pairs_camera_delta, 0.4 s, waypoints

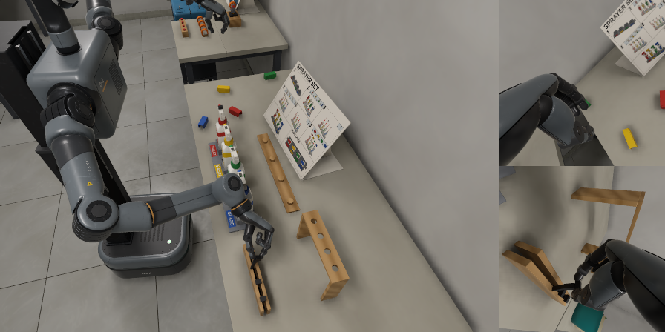R 26 263 901, -6 100 -8, 98 7 18, 4, tips 16 31 123, 25 59 125, 6 45 63, -14 43 56. L -142 -608 1349, -1 64 77, -100 6 -6, 28, tips 17 -24 123, 26 -69 124, 6 -69 124, -13 -40 67. Base. Camera 1720, 0 -65 -76

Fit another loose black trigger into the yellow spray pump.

R: position x=+0 y=+7 z=+8 rotation rx=+1.0 ry=+1.7 rz=+0.5 grip=-4 thumb thumb_x=+5 thumb_y=+13 thumb_z=-4 index index_x=-1 index_y=-13 index_z=-5 middle middle_x=+0 middle_y=+0 middle_z=+0 ring ring_x=+0 ring_y=+0 ring_z=+0 | L: position x=+0 y=+0 z=+0 grip=+1 thumb thumb_x=+0 thumb_y=+0 thumb_z=+0 index index_x=+0 index_y=+0 index_z=+1 ring ring_x=+0 ring_y=+0 ring_z=+0 | base forward=+0 left=+0 turn_left=+0.0
